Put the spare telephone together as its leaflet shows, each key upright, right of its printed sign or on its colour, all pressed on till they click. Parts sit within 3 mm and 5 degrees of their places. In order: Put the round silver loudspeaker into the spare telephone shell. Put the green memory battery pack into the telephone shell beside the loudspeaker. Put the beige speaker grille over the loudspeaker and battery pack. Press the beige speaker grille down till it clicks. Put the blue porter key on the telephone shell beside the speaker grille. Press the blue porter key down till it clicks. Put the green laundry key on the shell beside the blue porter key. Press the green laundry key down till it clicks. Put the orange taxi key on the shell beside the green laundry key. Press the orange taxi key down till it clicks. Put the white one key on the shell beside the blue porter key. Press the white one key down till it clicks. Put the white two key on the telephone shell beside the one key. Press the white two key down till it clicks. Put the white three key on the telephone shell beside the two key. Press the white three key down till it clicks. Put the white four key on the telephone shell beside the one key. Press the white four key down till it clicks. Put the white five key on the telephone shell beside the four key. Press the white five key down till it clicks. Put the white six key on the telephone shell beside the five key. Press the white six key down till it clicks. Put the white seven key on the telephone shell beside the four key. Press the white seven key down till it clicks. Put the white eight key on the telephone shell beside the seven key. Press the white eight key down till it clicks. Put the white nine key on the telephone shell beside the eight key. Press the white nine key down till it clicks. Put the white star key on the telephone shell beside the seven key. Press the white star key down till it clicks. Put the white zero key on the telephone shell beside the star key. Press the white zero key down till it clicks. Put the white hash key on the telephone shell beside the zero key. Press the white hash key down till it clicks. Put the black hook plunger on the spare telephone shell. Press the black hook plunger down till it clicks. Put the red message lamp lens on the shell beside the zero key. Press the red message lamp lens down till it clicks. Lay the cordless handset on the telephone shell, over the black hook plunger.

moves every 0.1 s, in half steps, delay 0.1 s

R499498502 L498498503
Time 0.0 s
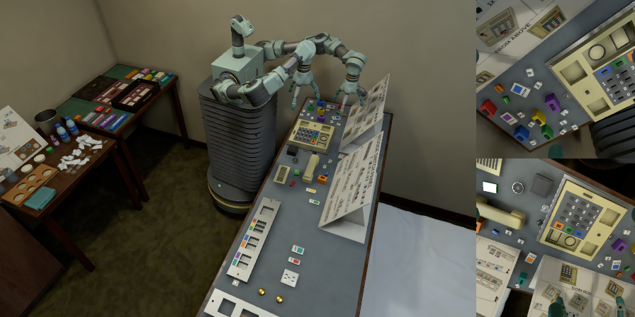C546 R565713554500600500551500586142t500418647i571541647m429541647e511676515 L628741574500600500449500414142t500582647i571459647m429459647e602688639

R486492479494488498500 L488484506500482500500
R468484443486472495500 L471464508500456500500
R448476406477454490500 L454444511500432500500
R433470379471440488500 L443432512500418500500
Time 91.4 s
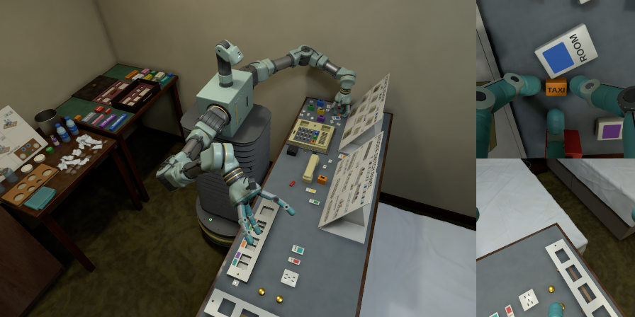C546 R510686364550549429415544470142t500418647i571541647m429541647e431701430 L641790620500600500400500499032t500524647i521488646m479488647e584714659

hold
Lm501500500
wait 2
Lt500491500i493504500m508504500
Lt500487500i490506500m511506500
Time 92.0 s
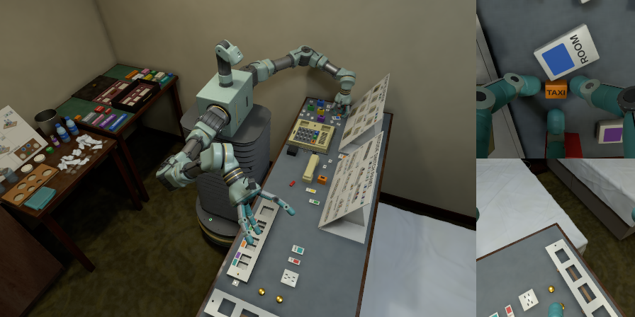C546 R510686364550549429415544470142t500418647i571541647m429541647e431701430 L641791620500600500400500499030t500522647i520488647m479489647e584714659

Li490506500m511506500
L497500500t500500499i500500499m506503499
Lt500495497i496504497m502501498
R500496503 Lt500491496i492507495m505503496
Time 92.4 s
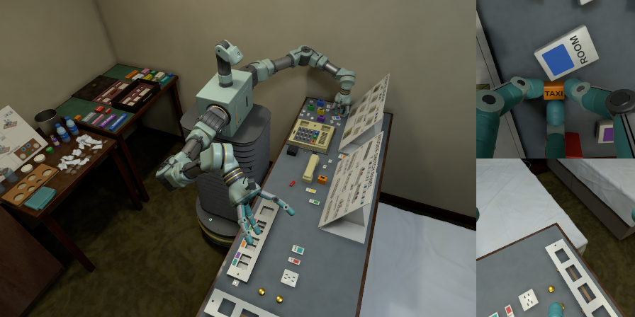C546 R510686364550549429415544470142t500418647i571541647m429541647e431701430 L640791620500600500400500499017t500517647i516489647m489494646e584714659

Lt500488496i489509495m508505495
Lm507504496
Lm505503498
Li489510494m504502498
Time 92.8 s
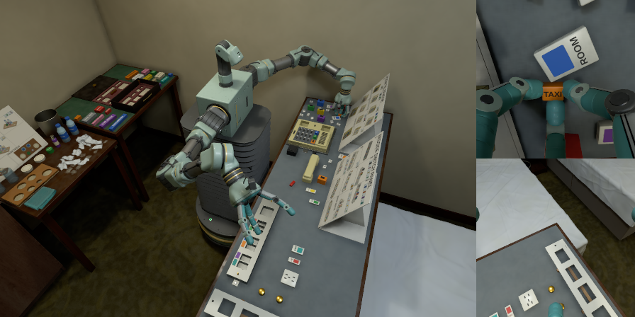C546 R510686364550549429415544470142t500418647i571541647m429541647e431701430 L640791620500600500400500499013t500515647i516488647m492496644e584714659

hold
hold
L499488504
L499472504
L499438502t500492496i491510495m503501498
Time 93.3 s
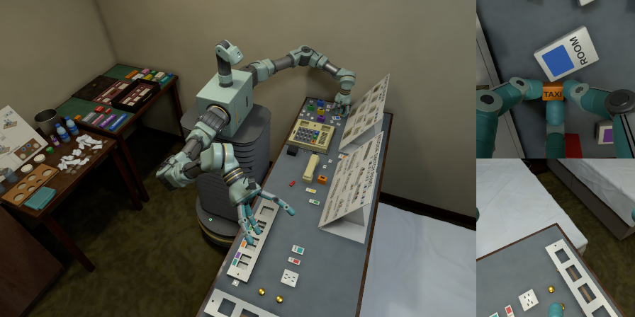C546 R510686364550549429415544470142t500418647i571541647m429541647e431701430 L640790620500600500400500499013t500515647i516488647m492495644e584713659

L492410494500492500500t500493497i493510496m501500499
L470402467498468499500
L443416437500442500500
L417444407500424500500
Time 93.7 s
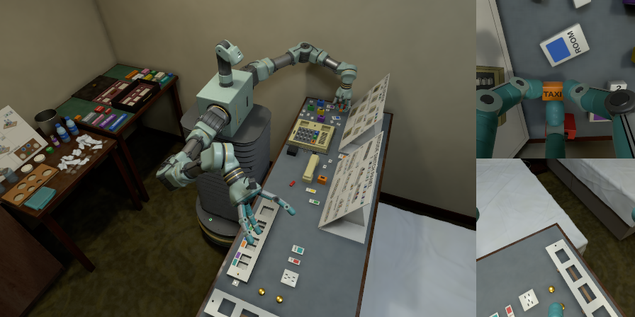C546 R510686364550549429415544470142t500418647i571541647m429541647e431701430 L638777617500600500400500490013t500515647i516488647m492495644e583707660

L405468391500416500500
L399486381500414500500t500492496i491511495m503501499
L398494380500414500500t500491496i490512494m504502498
L396496379499412502500m505502498
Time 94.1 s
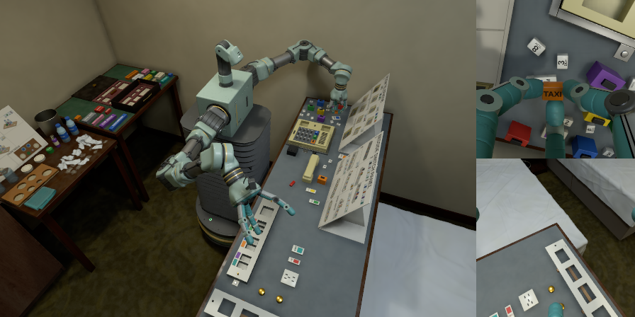C546 R510686364550549429415544470142t500418647i571541647m429541647e431701430 L625772602501600500412501452013t500515647i516489647m492495644e584706659

L395498381499412502500
L395498381497412500500m504502498
L395500381499412502500m503502498
L398506383498412499500
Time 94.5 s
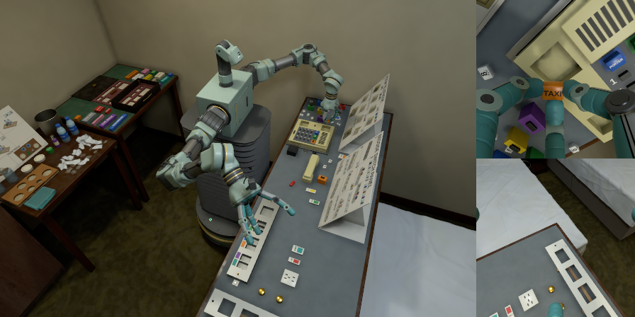C546 R510686364550549429415544470142t500418647i571541647m429541647e431701430 L606772579501600500450501413013t500515647i517489647m493495644e590708645

L401512388500416500500
L417530405499422502500
L434540428497434500500
L460536457497454500500
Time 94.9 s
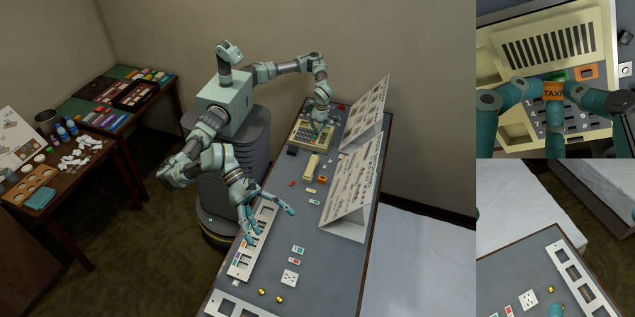C546 R510686364550549429415544470142t500418647i571541647m429541647e431701430 L591775561500600501495501400013t500515647i517489647m493495644e594714630

hold
hold
hold
Lm502501499
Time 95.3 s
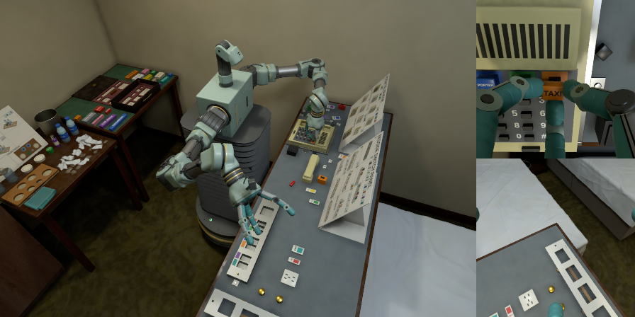C546 R510686364550549429415544470142t500418647i571541647m429541647e431701430 L588779557500600500510500400013t500515647i517489647m493495644e595717627

hold
hold
hold
hold
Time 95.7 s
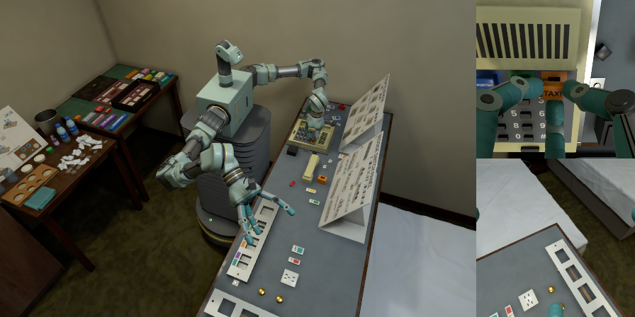C546 R510686364550549429415544470142t500418647i571541647m429541647e431701430 L588779557500600500510500400013t500515647i517489647m493495644e595717627

L502498504
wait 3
L496500502500496500500
L493502500500494500500
L493508500
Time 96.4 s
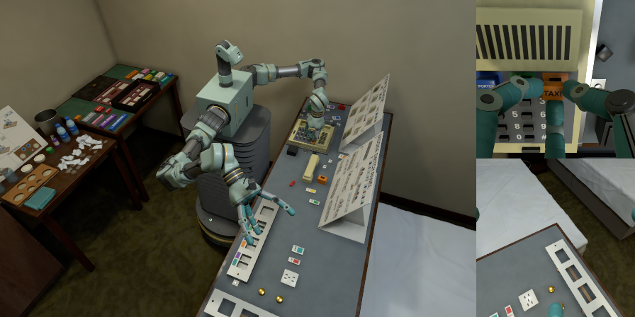C546 R510686364550549429415544470142t500418647i571541647m429541647e431701430 L588779557500600500510500401013t500515647i517489647m493495644e595717627

L496510499
L499512502t501491495i489512493m501500499
L499512502
L498512503
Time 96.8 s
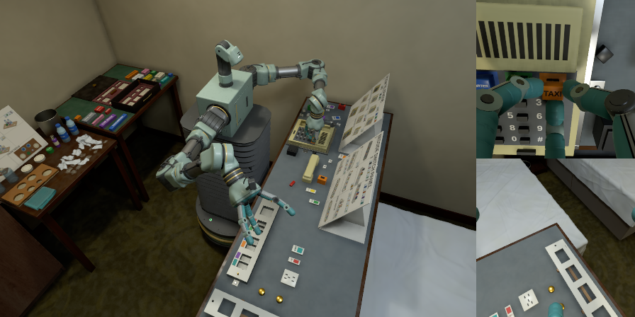C546 R510686364550549429415544470142t500418647i571541647m429541647e431701430 L587781556500600500512500401013t500515647i517489647m492495644e595718627

L498510503
hold
L500504503
hold
